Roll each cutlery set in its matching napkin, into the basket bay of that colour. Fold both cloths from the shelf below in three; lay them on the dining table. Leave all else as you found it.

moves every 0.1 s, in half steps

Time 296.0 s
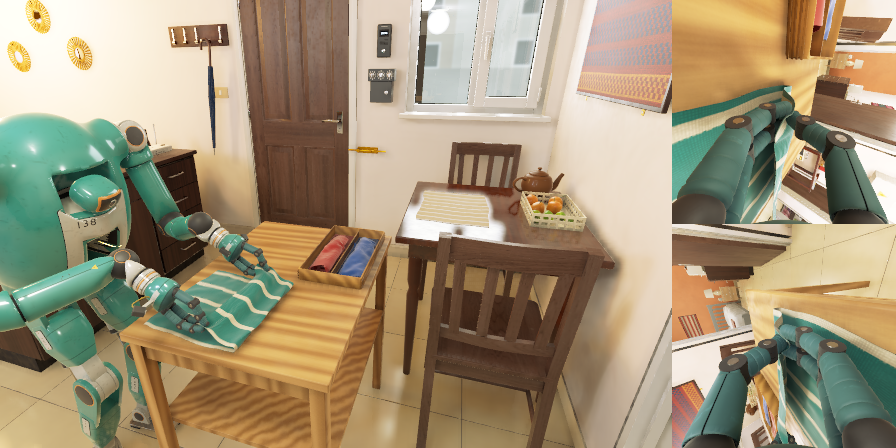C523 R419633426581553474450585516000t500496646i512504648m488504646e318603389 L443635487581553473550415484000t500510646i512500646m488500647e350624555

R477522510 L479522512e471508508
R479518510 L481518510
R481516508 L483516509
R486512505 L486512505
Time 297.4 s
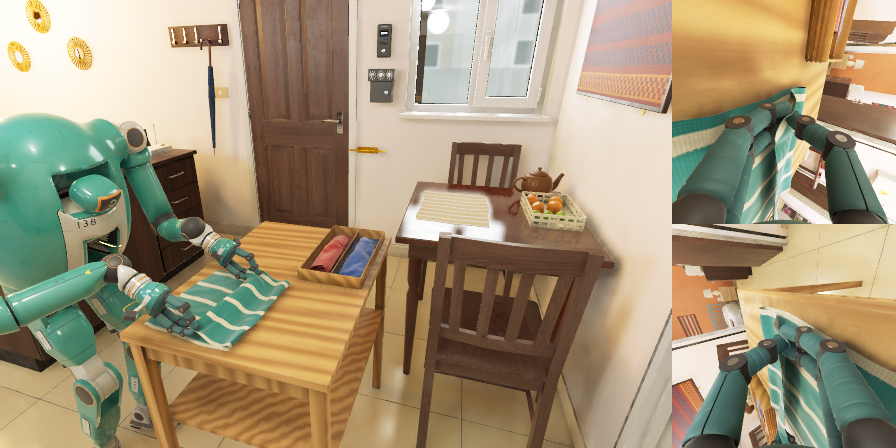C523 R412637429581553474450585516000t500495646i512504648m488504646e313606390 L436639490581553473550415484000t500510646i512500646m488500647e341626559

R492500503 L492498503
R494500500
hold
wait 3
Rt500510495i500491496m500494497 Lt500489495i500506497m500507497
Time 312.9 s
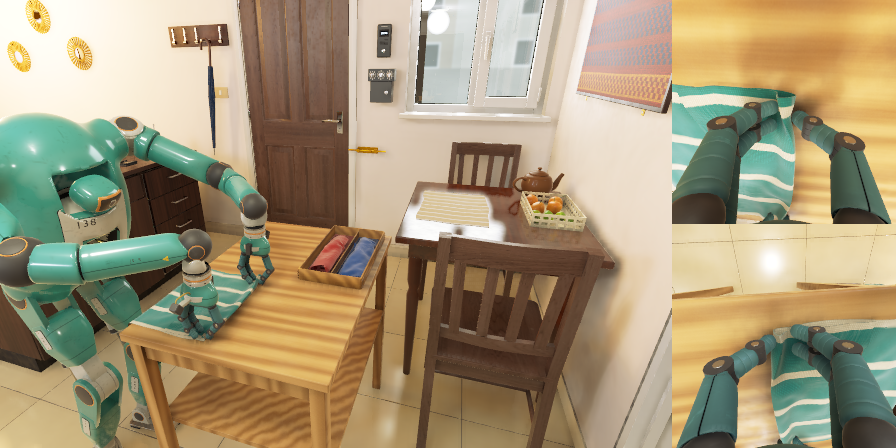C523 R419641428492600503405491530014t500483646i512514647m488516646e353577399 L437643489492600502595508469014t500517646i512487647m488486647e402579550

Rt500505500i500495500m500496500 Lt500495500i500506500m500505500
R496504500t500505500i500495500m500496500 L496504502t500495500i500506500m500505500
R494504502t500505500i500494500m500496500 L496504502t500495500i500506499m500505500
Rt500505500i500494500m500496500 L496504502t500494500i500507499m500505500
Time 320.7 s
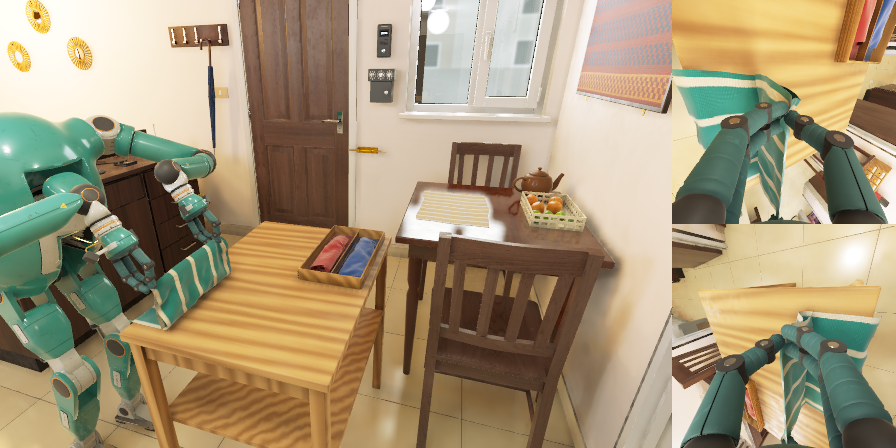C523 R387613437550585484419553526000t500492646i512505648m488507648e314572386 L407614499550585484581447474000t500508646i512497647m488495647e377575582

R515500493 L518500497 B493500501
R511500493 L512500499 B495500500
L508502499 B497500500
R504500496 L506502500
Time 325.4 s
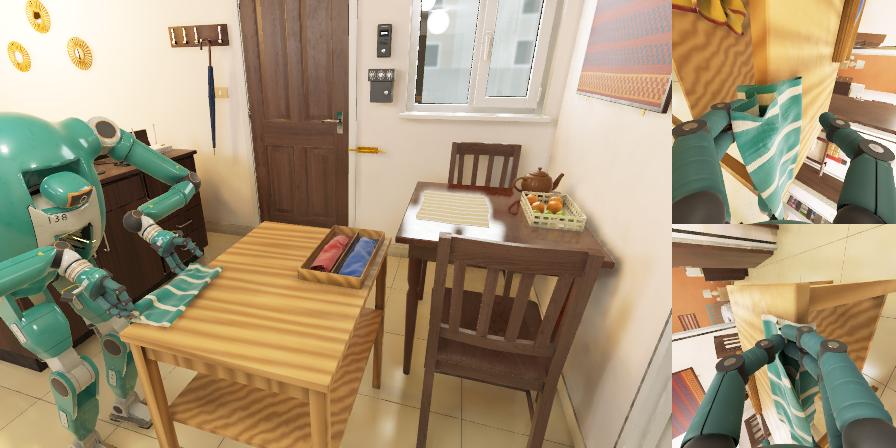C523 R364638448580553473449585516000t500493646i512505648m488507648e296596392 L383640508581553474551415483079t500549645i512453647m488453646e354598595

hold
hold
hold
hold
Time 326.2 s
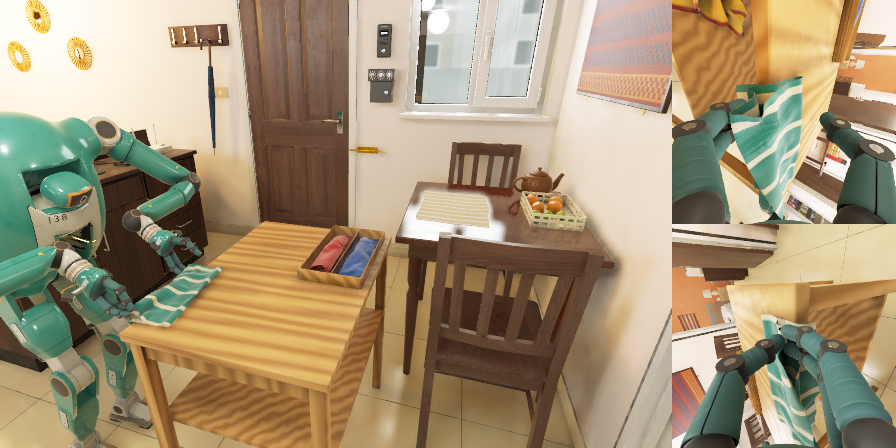C523 R364638448580553473449585516000t500493646i512505648m488507648e296596392 L382639508581553474550415483080t500549645i512452647m488453646e353598595

L484502505498500496500
L482502505498500494500
L480502506498500494500
L480502506497500492500
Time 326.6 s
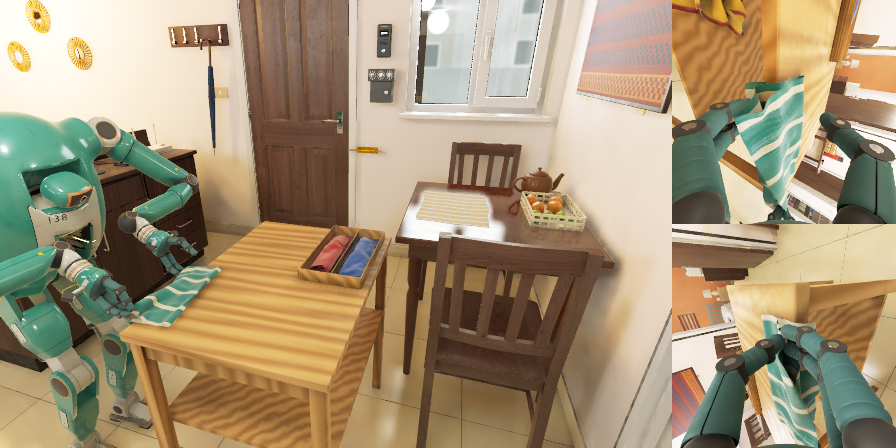C523 R364638448580553473449585516000t500493646i512505648m488507648e296596392 L379640509582550473548414484080t500549645i512452647m488453646e351600596

L483502507497500490500
L483504507497500490500
L484506505497500488500
L486506505497500488500
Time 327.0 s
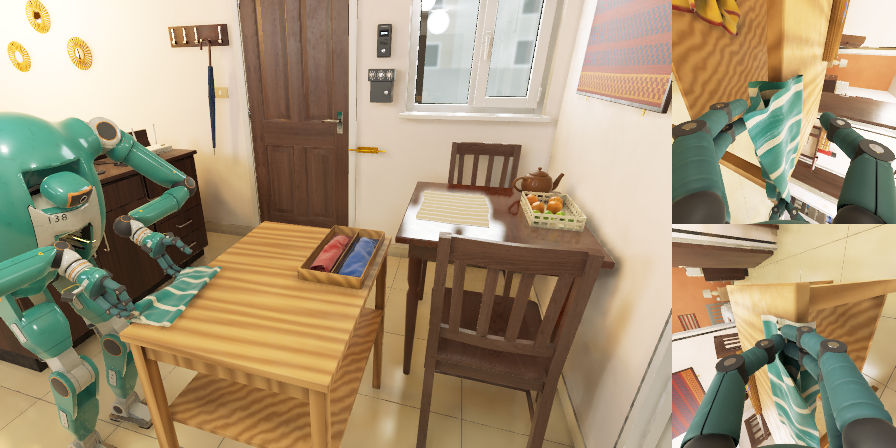C523 R364638448580553473449585516000t500493646i512505648m488507648e296596392 L375640511586544472541410486080t500549645i512452647m488453646e347603597

L488506503495500488500
L494510500495500488500
L498514502495500486500
L498516502495500486500
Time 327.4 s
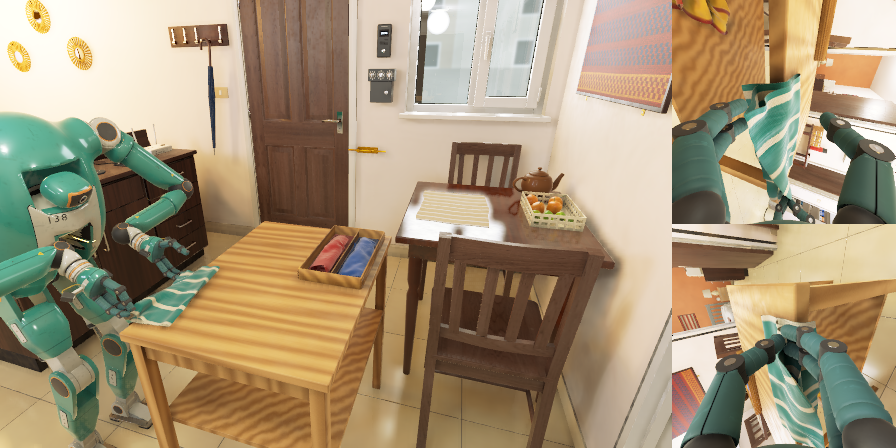C523 R364638448580553473449585516000t500493646i512505648m488507648e296596392 L373642511590533471531406490080t500549645i512452647m488453646e344605597

L498520500497500488500
L498520500497500488500
L498520500495500488500
L500520500495500490500
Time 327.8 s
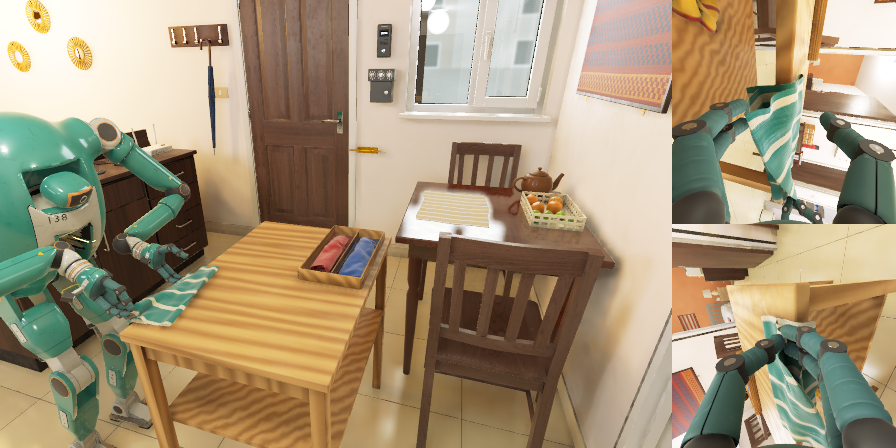C523 R364638448580553473449585516000t500493646i512505648m488507648e296596392 L372646512592523470522403493080t500549645i512452647m488453646e341608596

L500520500497500490500
L502518500497500492500
L506514498
L510510495500500498500
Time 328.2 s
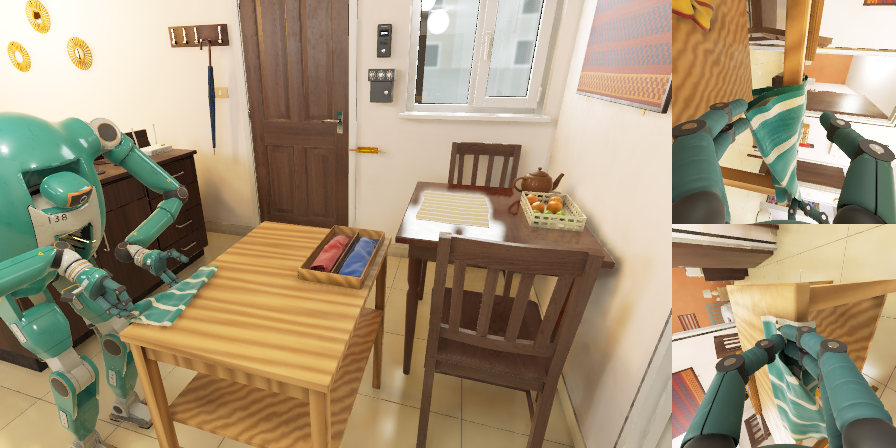C523 R364638448580553473449585516000t500493646i512505648m488507648e296596392 L373650511594518469517402495080t500549645i512452647m488453646e340610594

L516506495
L518502495
L516500495
L512500495
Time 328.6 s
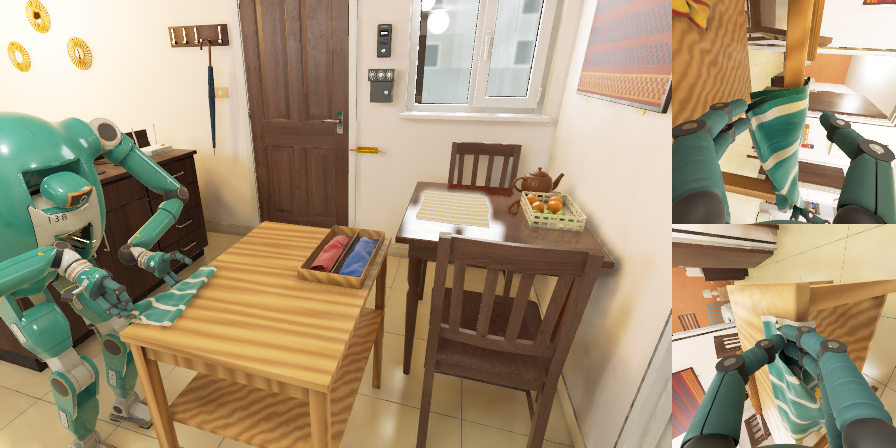C523 R364638448580553473449585516000t500493646i512505648m488507648e296596392 L376651510594517470516401495080t500549645i512452647m488453646e341610593

L508500497
L504500500
L502500500
hold
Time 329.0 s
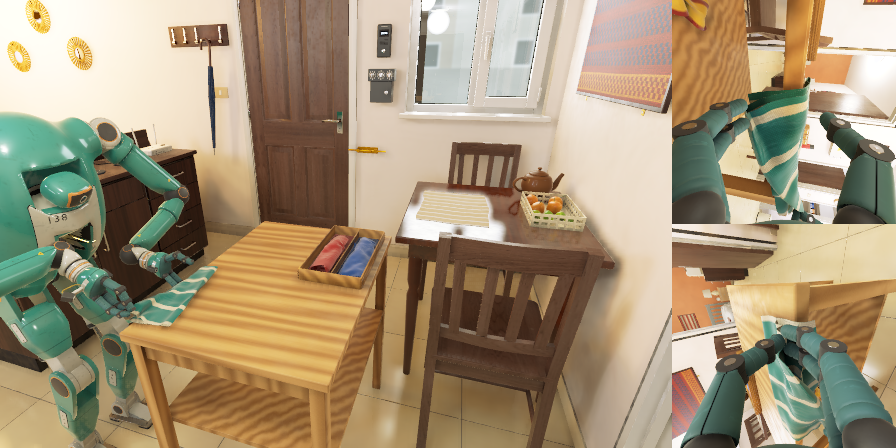C523 R364638448580553473449585516000t500493646i512505648m488507648e296596392 L378651510594517470516401495080t500549645i512452647m488453646e341609593

hold
Lt500503500i500497500m500497500
L498502500t500511500i500489500m500488500
L496502500500500498500t500514500i500485500m500485500e504500494
L494504500498500494500t500512500
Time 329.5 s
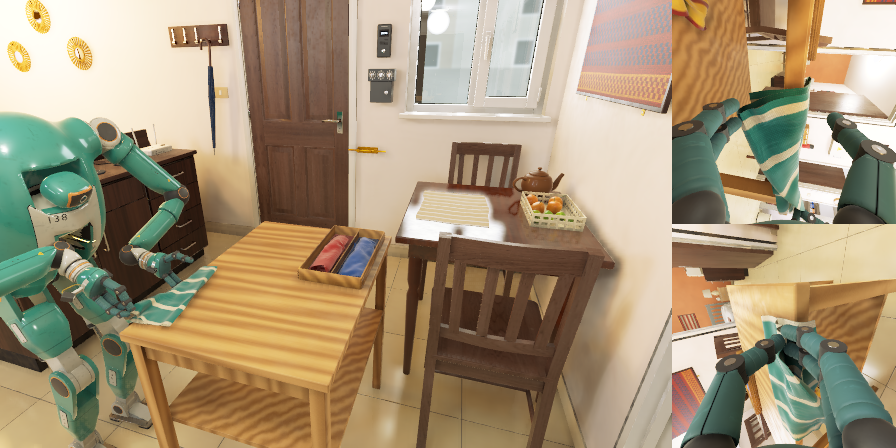C523 R364638448580553473449585516000t500493646i512505648m488507648e296596392 L377651510594516469515401495102t500560646i512441647m488441647e341609593

L494506498497500490500
L492508499497500488500
L492508497495500488500
L494508496495500488500
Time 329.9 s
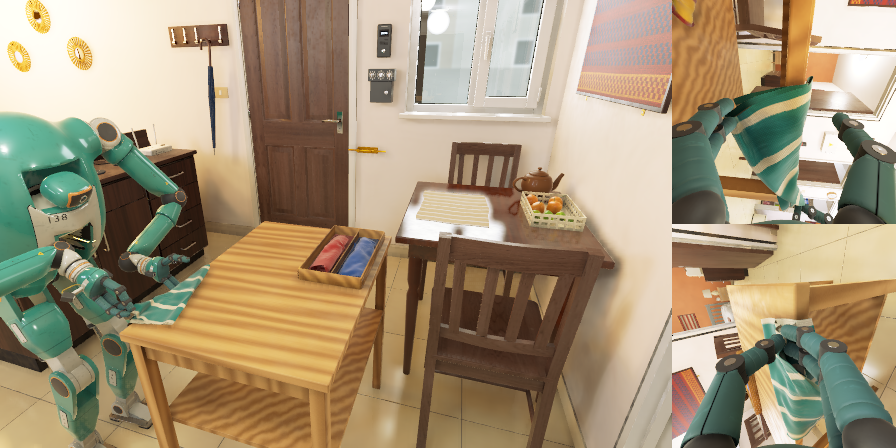C523 R364638448580553473449585516000t500493646i512505648m488507648e296596392 L375652509595507469506400498110t500564646i512437647m488438646e339612590

L496506494495500486500
L498504494495500486500
L500504494497500488500
L503502492497500488500
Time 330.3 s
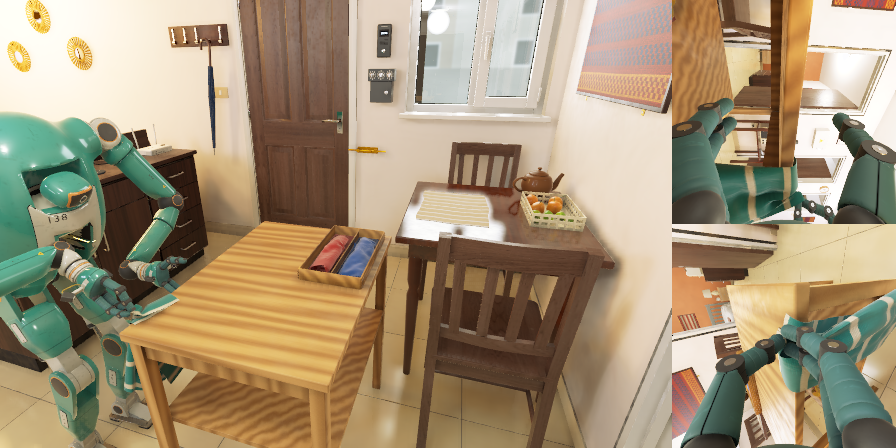C523 R364638448580553473449585516000t500493646i512505648m488507648e296596392 L375653508595496469496400501110t500564645i512437647m488438646e337614587

L505502492495500488500
L507502491
L510500495500500498500
L512500497
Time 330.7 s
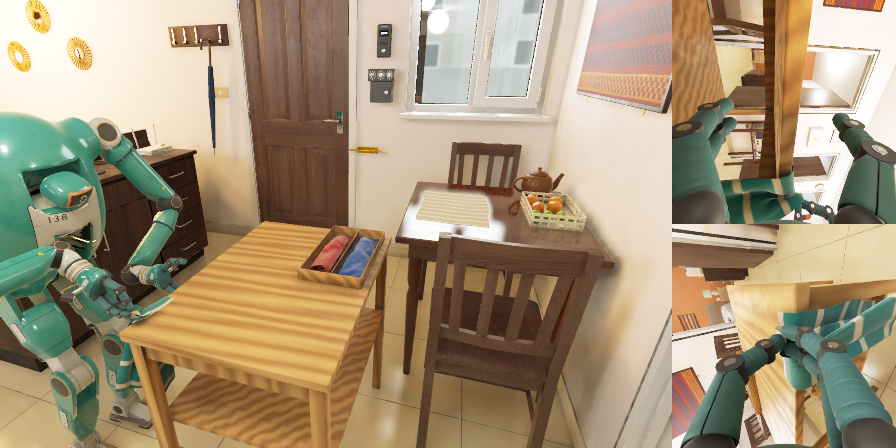C523 R364638448580553473449585516000t500493646i512505648m488507648e296596392 L377653506595491469492400503110t500564645i512437647m488438646e337615584

L512500497
L512500495
L512500495
L512500497
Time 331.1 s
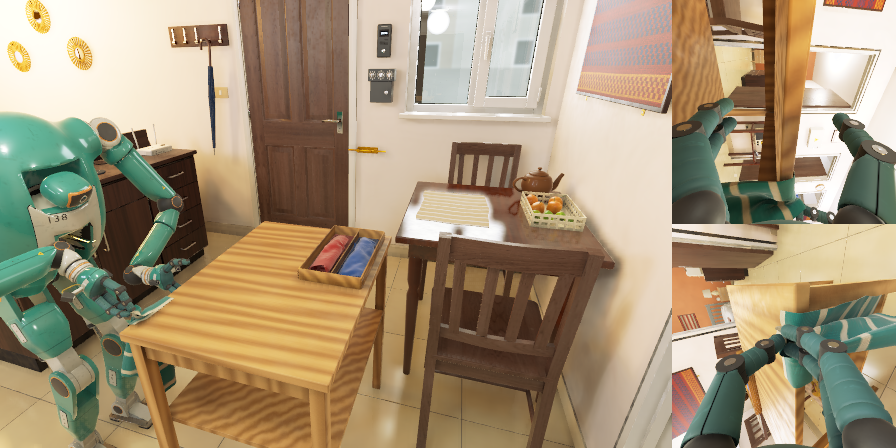C523 R364638448580553473449585516000t500493646i512505648m488507648e296596392 L379653505595491469492400503110t500564645i512437647m488438646e338615583

L510500497
L510500497
L510500495
L510500495
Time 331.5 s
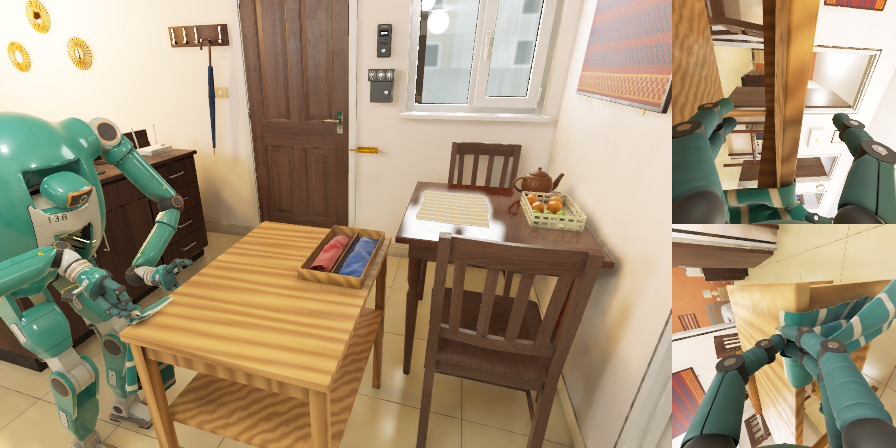C523 R364638448580553473449585516000t500493646i512505648m488507648e296596392 L382653505595492469492400502110t500564645i512437647m488438646e339615583

L508500497
hold
hold
hold
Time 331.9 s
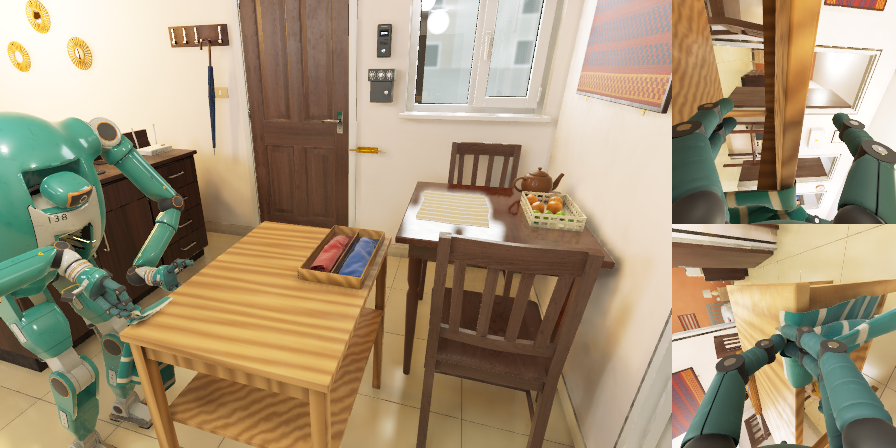C523 R364638448580553473449585516000t500493646i512505648m488507648e296596392 L383653505595492469492400503110t500564645i512437647m488438646e339615582

hold
hold
hold
hold
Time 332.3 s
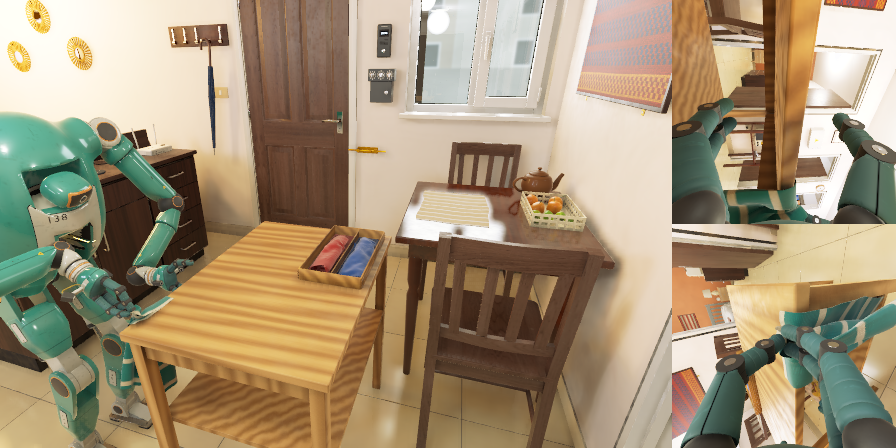C523 R364638448580553473449585516000t500493646i512505648m488507648e296596392 L382653505595492469492400502110t500564645i512437647m488438646e339615582

hold
hold
hold
hold
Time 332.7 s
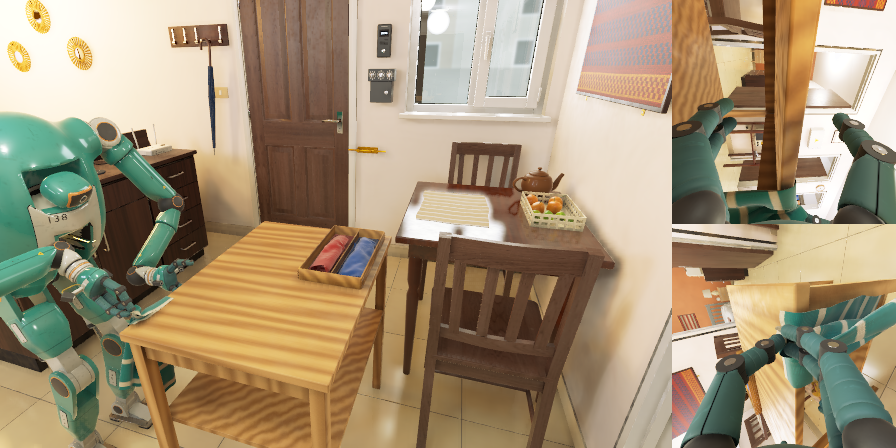C523 R364638448580553473449585516000t500493646i512505648m488507648e296596392 L382653505595492469492400502110t500564645i512437647m488438646e339615582

hold
hold
hold
hold
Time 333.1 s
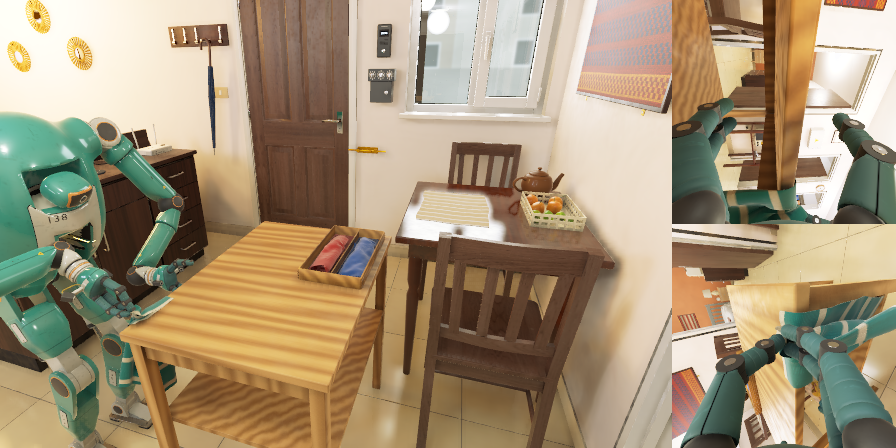C523 R364638448580553473449585516000t500493646i512505648m488507648e296596392 L382653505595492469492400502110t500564645i512437647m488438646e339615582

hold
hold
hold
hold
hold
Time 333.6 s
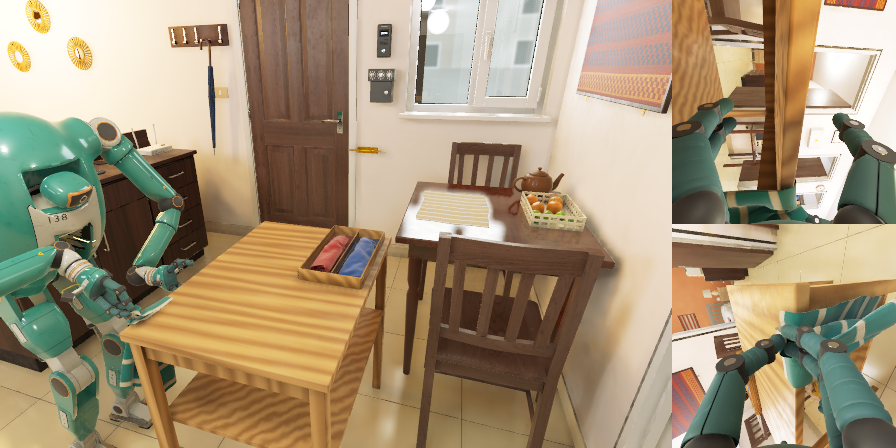C523 R364638448580553473449585516000t500493646i512505648m488507648e296596392 L382653505595492469492400502110t500564645i512437647m488438646e339615582

R500494502 L496500502t500494500i500503500m500505500
R500488502 L488500505500500502500t500486500i500511500m500512500
R502476502 L477498508500500504500m500512500
R504464502500498498500 L465498511500500504500i500511500m500512500
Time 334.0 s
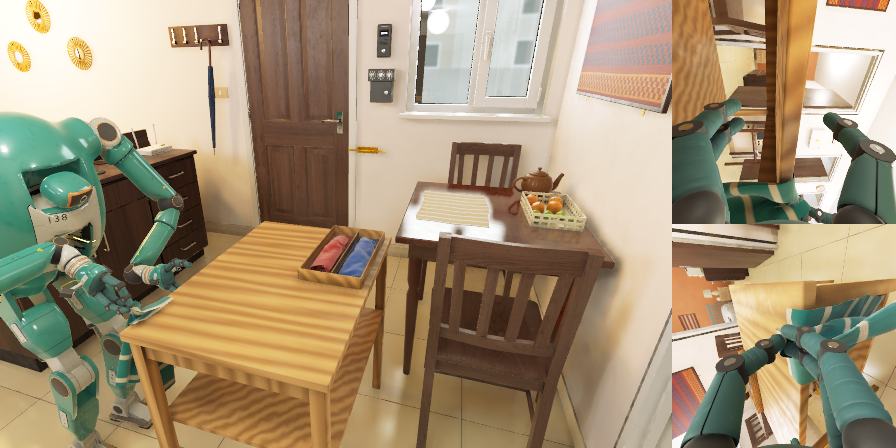C523 R364634448581553474449585516000t500493646i512505648m488507648e297595392 L379653506595493469494400502088t500552646i512447647m488448646e338615584

R506456502 L455498514502500506500t500496500i500511500m500512500e489502517
R506452504 L455492514503500510500t500497500i500511500m500512500e491498519
R508450505 L470476506505500514500t500495500i500511500m500512500e500492522
R510450505 L486460499505500516500t500493500i500511500m500512500e510486521
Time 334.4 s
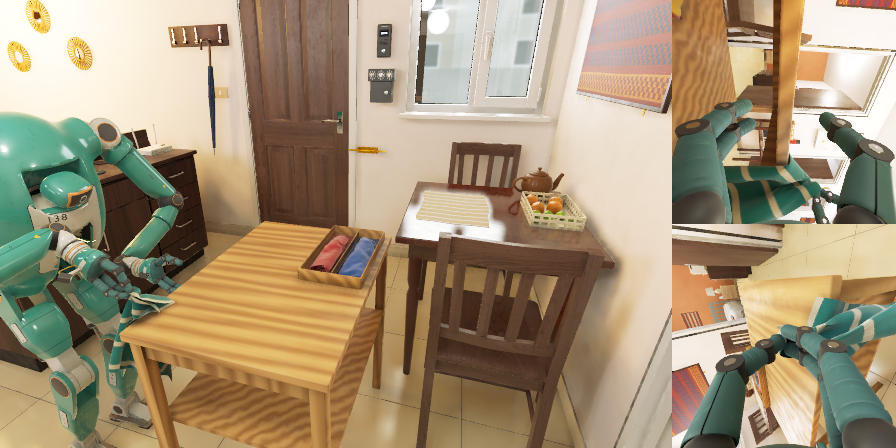C523 R366623449581553474450585516000t500493646i512505648m488507648e300592391 L371650508595503469503400499071t500548646i512459647m488462646e337614588

R512452505 L494450494505500516500t500491500i500512500m500505500
R516450505 L497446492505500512500t500491500i500505500m500505500
R518452505 L499446492503500510500t500490500i500505500m500504500
R518454505 L501446492503500510500t500499500m500503500
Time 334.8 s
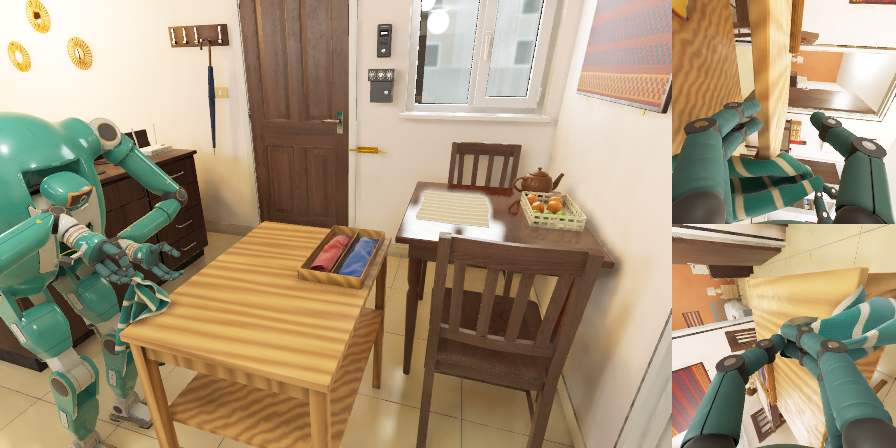C523 R369612450581553474450585516000t500493646i512505648m488507648e305588392 L370638506594513469513401496053t500537646i512467647m488468647e340611592

R520454504 L501446490503500510500t500496499i500507499m500506499
R522454504 L501448488503500512500t500495500i500502500m500501500e522488494
R524454504 L505450486499500514500t500495499i500503499m500502499
R524454504 L511454481493500519500t500498500i500499500m500499500
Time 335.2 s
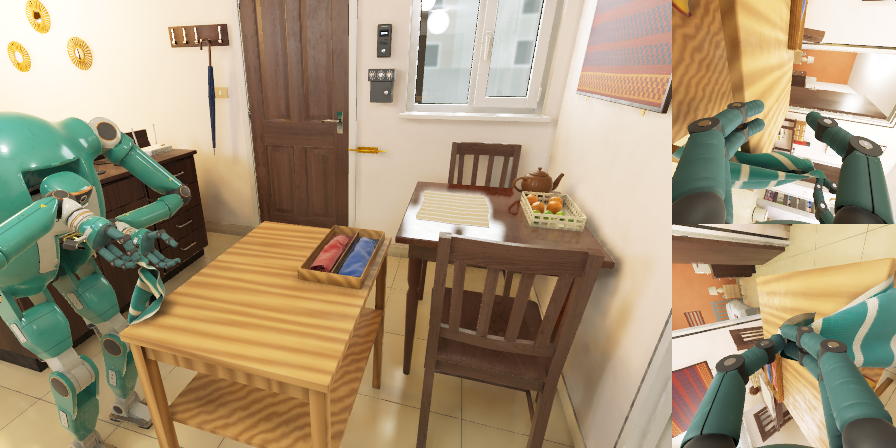C523 R374602451581553474450585516000t500493646i512505648m488507648e311583393 L371627503592523469523403496045t500533645i512471646m488471646e344608591

R522454504 L514464479485500519500t500498500
R520454504 L518472478479502520500m500499501
R520454504 L519478482475502518500
R522452504 L519482484473502516500
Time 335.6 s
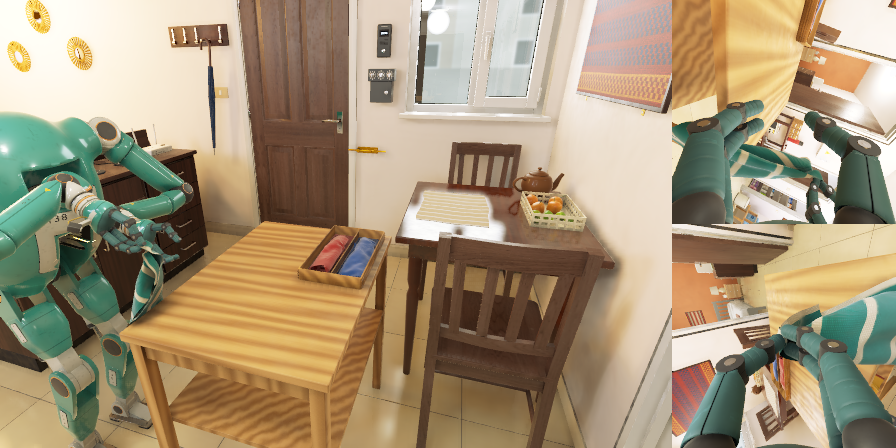C523 R379592452581553474450585516000t500493646i512505648m488507648e317578395 L375621499588531464537408511045t500532645i512470646m488470647e347606590

R523454506 L517486485473502516500
R523454506 L517486485473502516500
R522454504 L517488487475504516500
R522454504 L515488487473504514500
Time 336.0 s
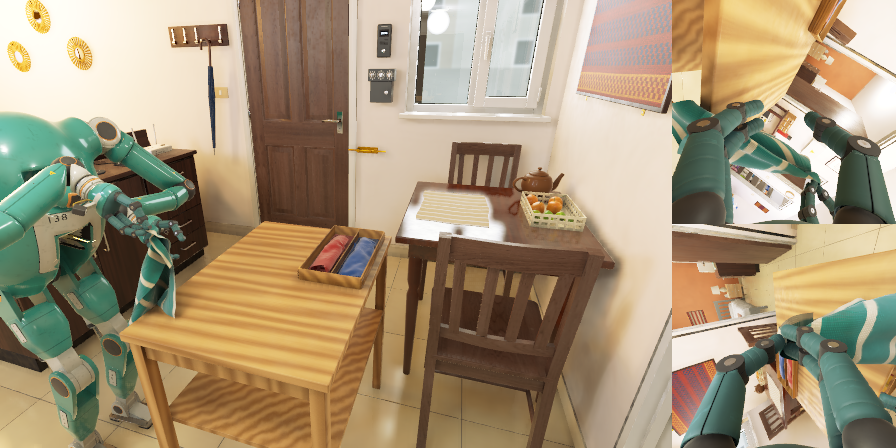C523 R384581453581553474450585516000t500493646i512505648m488507648e322572397 L379618495583533456548417528045t500531645i512470646m488470647e348604593

R522454504 L513488489473504514500
R520454504 L513490491473504514500
R520452504 L511490491473504514500
R520452504 L508490493473504514500e499490518
